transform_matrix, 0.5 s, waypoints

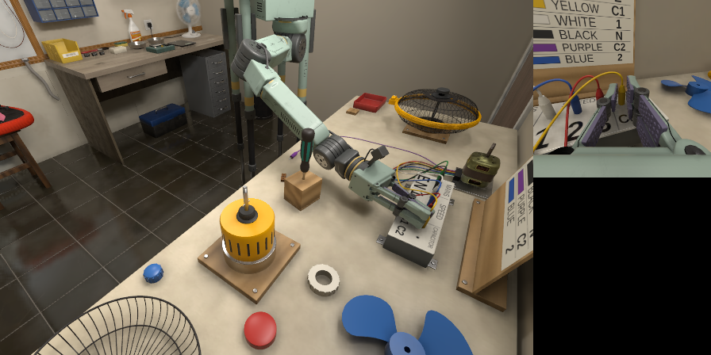R 1032 -90 75, 96 25 -9, 25 -97 2, 14. Base. Camera 1274 -515 463, -74 29 -61, 37 93 -1
matrix: 0.079 0.252 0.965 1.032 0.038 -0.968 0.249 -0.090 0.996 0.017 -0.086 0.075; gripper: 0.014
base: 0.000 0.000 0.000

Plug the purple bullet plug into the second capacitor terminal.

matrix: 0.123 0.253 0.960 1.021 0.086 -0.966 0.244 -0.093 0.989 0.053 -0.140 0.077; gripper: 0.023
